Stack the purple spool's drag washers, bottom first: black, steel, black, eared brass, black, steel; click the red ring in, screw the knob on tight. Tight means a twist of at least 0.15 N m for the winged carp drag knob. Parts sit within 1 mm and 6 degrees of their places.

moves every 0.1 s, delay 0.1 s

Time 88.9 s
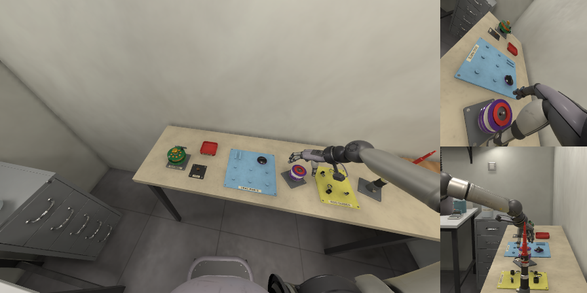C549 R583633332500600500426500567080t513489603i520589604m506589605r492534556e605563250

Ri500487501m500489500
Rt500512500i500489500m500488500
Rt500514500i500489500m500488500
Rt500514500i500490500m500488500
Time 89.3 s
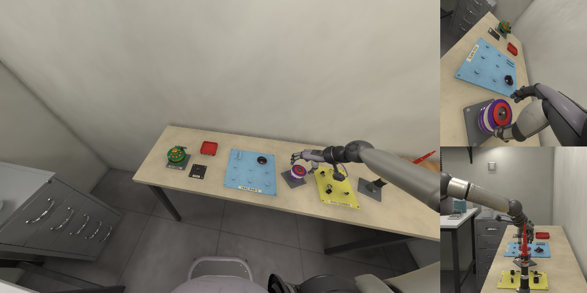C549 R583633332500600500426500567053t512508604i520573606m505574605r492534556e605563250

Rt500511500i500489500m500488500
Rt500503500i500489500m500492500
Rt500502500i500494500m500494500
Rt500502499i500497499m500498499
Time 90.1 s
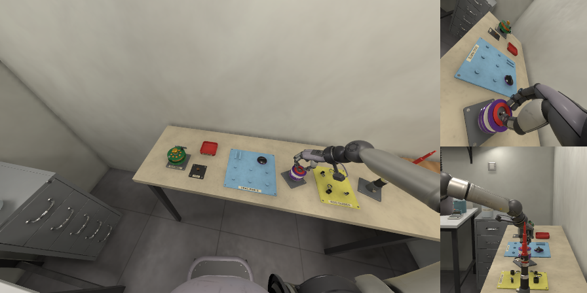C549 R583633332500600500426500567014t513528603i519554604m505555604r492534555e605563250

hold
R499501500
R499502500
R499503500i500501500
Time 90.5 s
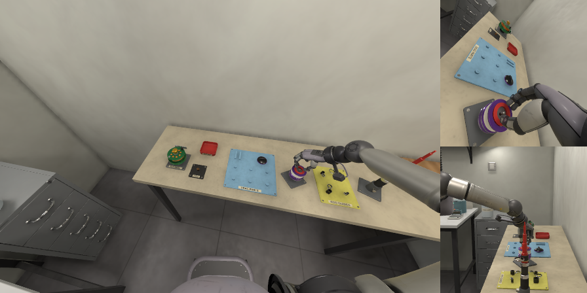C549 R583634332500600500426500567022t513523604i520557605m505557605r492534555e605563250

R499503499
R499503499
R499504499
R499507500
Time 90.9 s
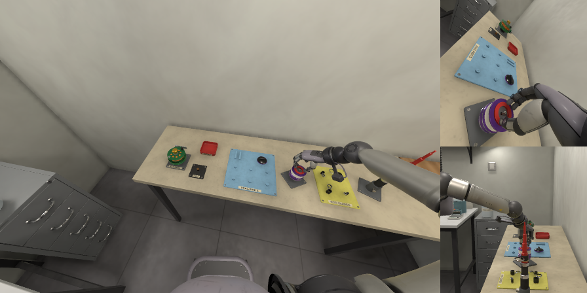C549 R583635332500600500426500567023t513522604i520557605m505558606r492534555e605564250

R499510500
R499512500
R500517499
R500521499
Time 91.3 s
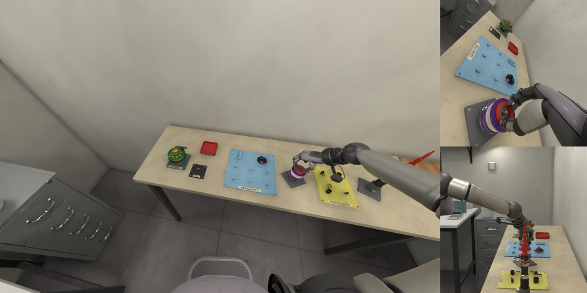C549 R583636333500600501426499567023t513520604i520556605m505556605r492534555e605564252

R501523499i500502501
Rt500502500
R501502504499500500500t500502500i500504501m500503501
Ri500505501m500504501
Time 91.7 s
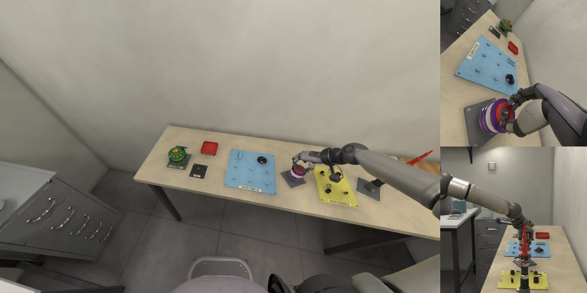C549 R583636335501600501426500568023t512519604i520555605m505556605r492534555e605564254

Rm500504501
Ri500504501
Ri500499500m500501500
Rm500499500
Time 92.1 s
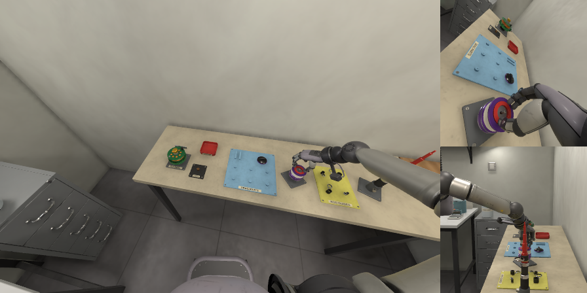C549 R583636334501600501426500568028t514519604i520560606m505560606r492534555e604563252

R499502500t498503500
R499501499
R499500499
R499499499t498501500i500502500m500501500
hold
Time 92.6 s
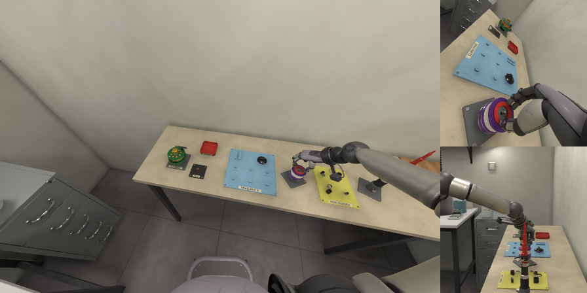C549 R583636334501600501426500568025t513521605i520558605m505559606r492534555e604563251

R499498500t498499500
R499494500t499499500
R499489500501501500500t500503500i500496500m500496500
R494487503501507500500t502509498i500495499m500495498
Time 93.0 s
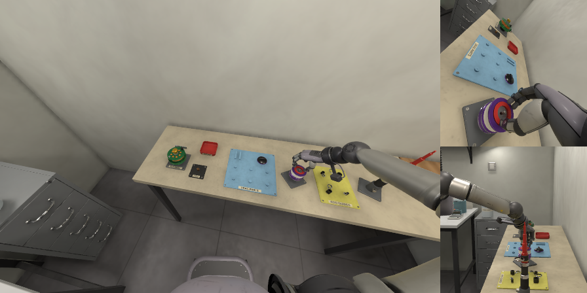C549 R583635333500600501426500568027t511520605i520560606m505560606r492534555e604563251

R487488507500514500500t501502500i500497500m500497500
R479492514500519500500t502510498i499495499m500495498r500500499
R472496519500522500500t503519493i499490497m500490496r500500498
R468501522500522500500t500497500i500499500m500501500r500500501
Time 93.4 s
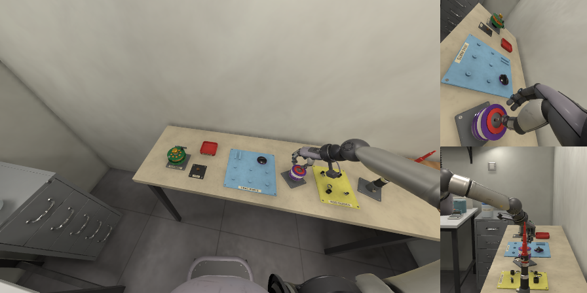C549 R578631336501600501437500578013t513528603i519555605m505554604r492534555e602556253

R466505522500523501500t499491502i501503501m500504502r500500501
R466508522500523501500
R467509522500523501500
R467511522500523500500
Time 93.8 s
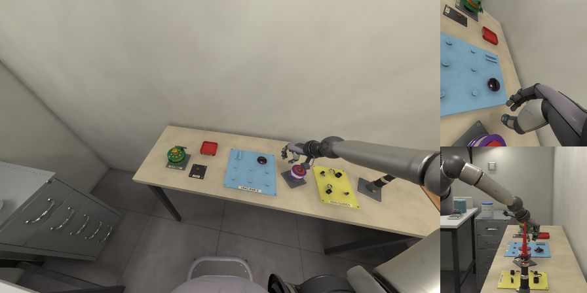C549 R568633343500600501460500592018t512524604i520555605m505556605r492534556e588543267

R467512522500523500500
R467513521500523500500
R467513521501522500500
R471513519501521500500
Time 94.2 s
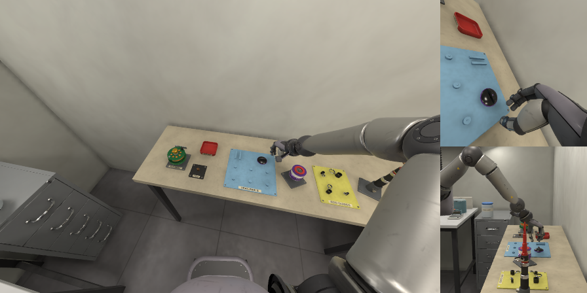C549 R556638351500600500489500599020t512523604i520555605m505556605r492534556e564536282

R476512515501518500500
R484512510500512500500
R491511504
R497508501
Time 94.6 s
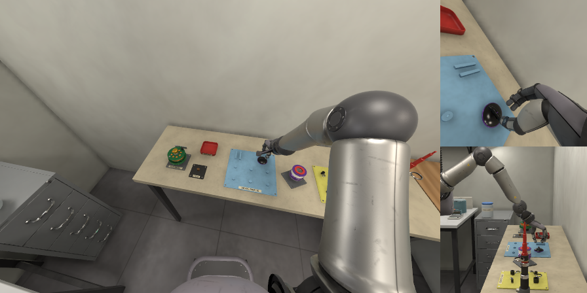C549 R550642355500600500504500600020t512523604i520555605m505556605r492534556e548538289

hold
hold
hold
R499507498
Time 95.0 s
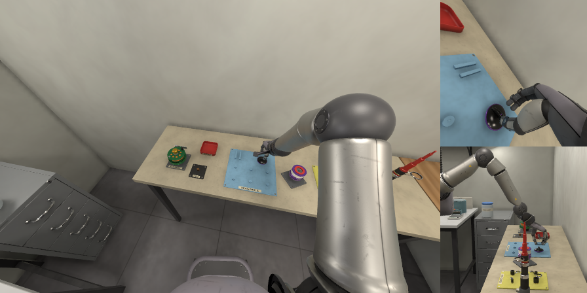C549 R550643356500600500505500600020t512523604i520555605m505556605r492534556e547539289

R500514498
R500516498500501500500
R500512499t500505500i500496500m500495500
R499506499i500495500
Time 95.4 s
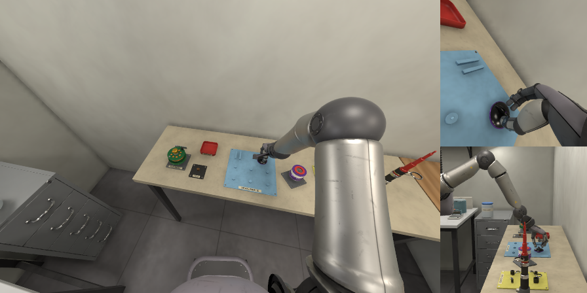C549 R550648355500600500506500600019t512523605i520555605m505555606r492534556e547542291

R499503499t500505500i500495500m500494500
Rt500505500i500495500m500494500
Rt500505500i500495500m500494500
Rt500505500i500494500m500494500
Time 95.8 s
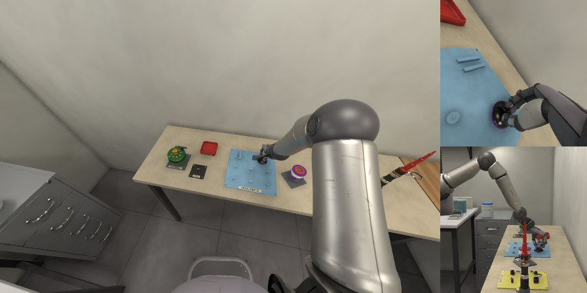C549 R550649355500600500506500600007t512529605i520548606m505548606r492534556e546543292

Rt500500499i500494500m500494500
Rt500503499i499498499m500498499
Rt501509497i499498498m500498498r500500499
Rt501514496i499498498m500498497r500500497
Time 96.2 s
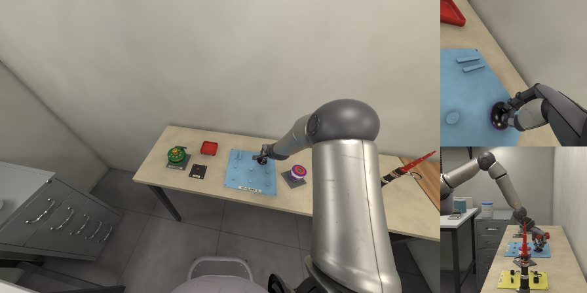C549 R550649355500600500506500600005t512528605i520546605m506545606r492534555e546543292

Rt501512496
Rt501510497i499496499m499496498
Rm499495498r500500498
R499498500r500500498
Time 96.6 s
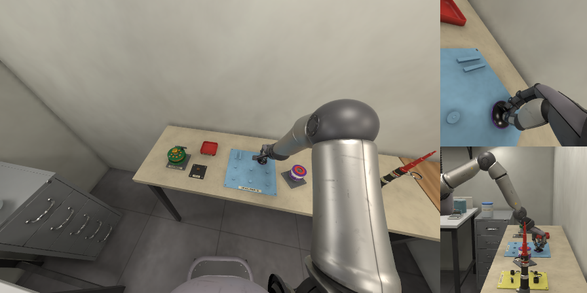C549 R550649355500600500506500600003t512531604i520547606m505547605r492534552e546543292

R499494500
R500490499500496500500i499495498r500500498
R502485497500489500500
R506482494500482500500
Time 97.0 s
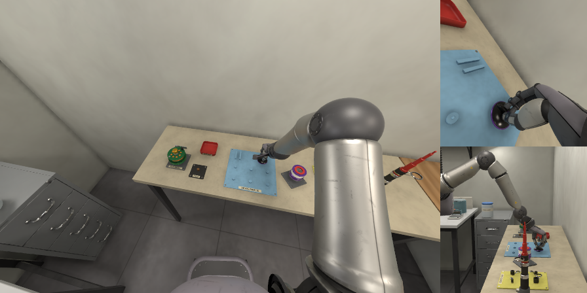C549 R550646355500600500502500600003t512530604i520546605m505546605r492534550e550541290

R510478491500478500500r500501498
R514477489501477500500
R516476487501477500500
R517478486501477500500
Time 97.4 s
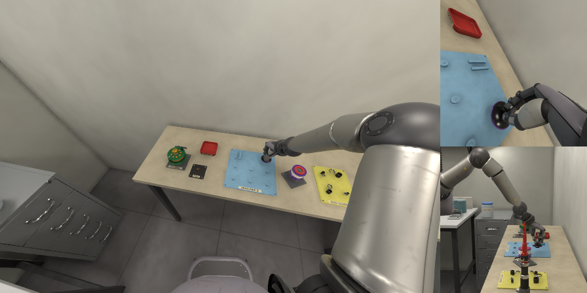C549 R554640352500600500477500597003t512530604i520546605m505546605r492535548e570540282

R519479485500477500500r500501499
R520481485500477500500
R521483484500477500500
R522485483500477500500
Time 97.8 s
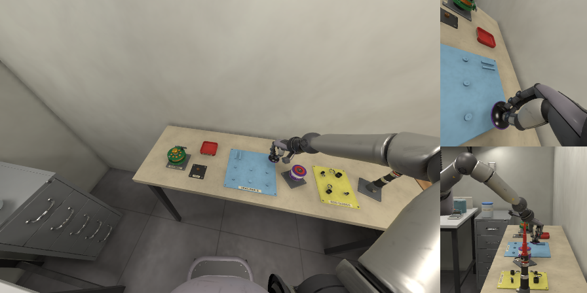C549 R561633347500600500452500588003t512530604i520546605m505546605r492536547e590548269

R522486483500477500500
R523486483500477500500
R523488482500477500500
R523489482500477500500
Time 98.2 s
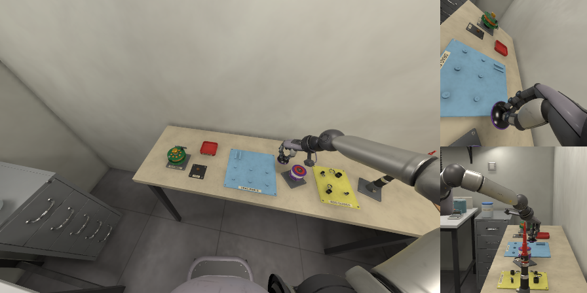C549 R568629342500600500431500572003t512530604i520546605m505546605r492536547e600558259

R523490481500477500500
R523491482500477500500
R523492481500477500500
R521495483500478500500
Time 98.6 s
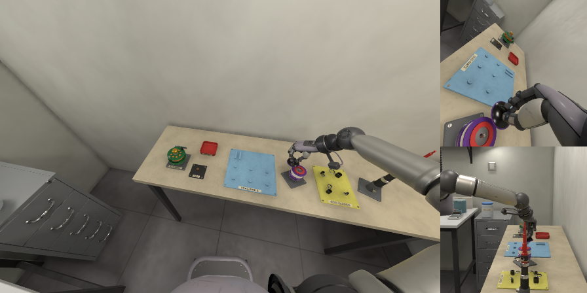C549 R577626336500600500414499552003t512530604i520546605m505546605r492536547e603563255

R518497485500480500500
R513502489500485500500
R507507494
R503508497
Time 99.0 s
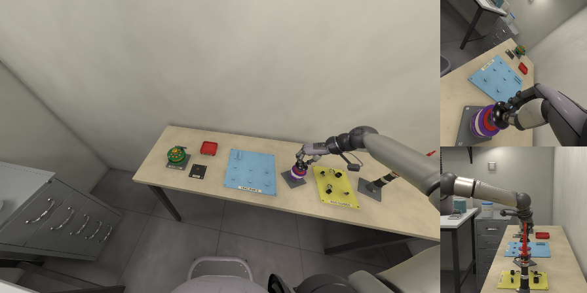C549 R582627332499600500406499534003t512530604i520546605m505546605r492536547e603564255

hold
hold
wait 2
R499500500
R499500501
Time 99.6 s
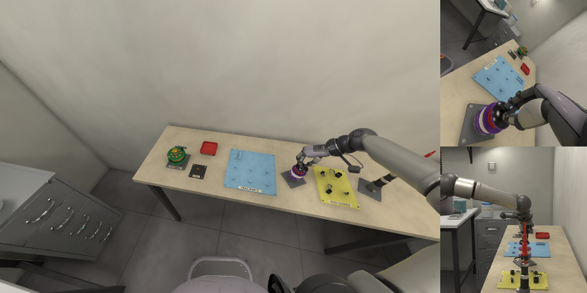C549 R582628332499600500406499534003t512530604i520546605m505546605r492536547e603565256

hold
R499501500
R499504500
R499508499
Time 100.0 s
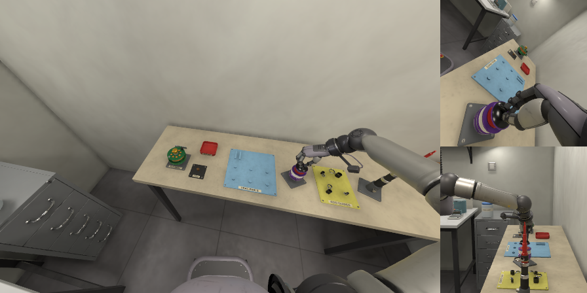C549 R582629332499600500406499534003t512530604i520546605m505546605r492536547e603565256

R499509500
R499508500
R499506500
R499504499
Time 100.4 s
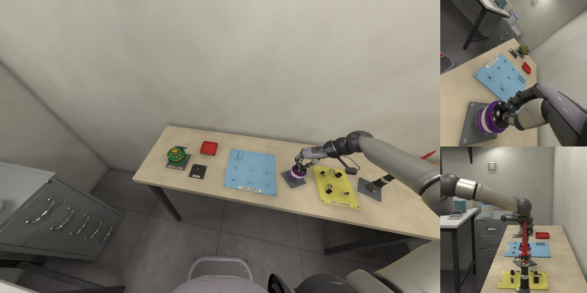C549 R582632332499600500406499534003t512530604i520546605m505546605r492536547e603565257

R500502499
hold
hold
R500501499500521499500t501512496i498494498
R501502498499543499500t502519493i498491496m499492496e513510463
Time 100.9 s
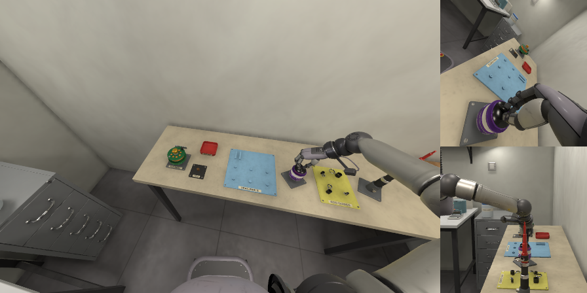C549 R583632332500600500407500538003t512531604i520546605m505547605r492536547e603565256

R500502498500556499500t503524490i497488495m499489495
R500502499500558501500m499487494
R498502500501550501500t503514495i498491497m500491496
R498502500501534501500t501502499i500497499m500497499
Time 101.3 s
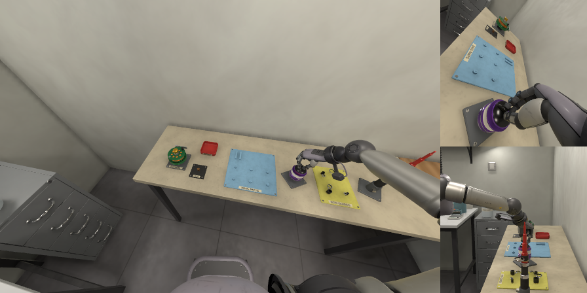C549 R583632332501600500447501585002t511533604i520547606m505548606r492536547e608570243

Rt500498500i500501500m500501500
Rt500497500i500503500m500502500
Rt500497500i500504500m500504500
Rt501495500i500505500m500506500r500500501
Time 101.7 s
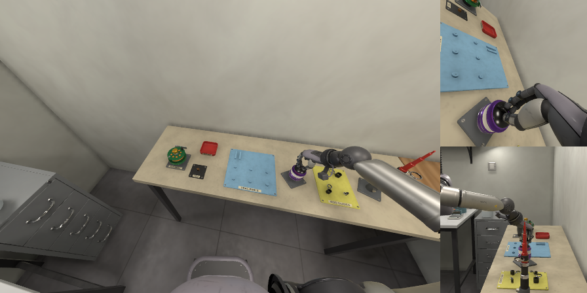C549 R583632333500600501460500592006t511530604i520549605m505549605r492536547e608573241

Ri500505500m500506500r500499504
R499500500t501497500i500505500m500506501r500498505
Ri500504500r500498506
Ri500503500
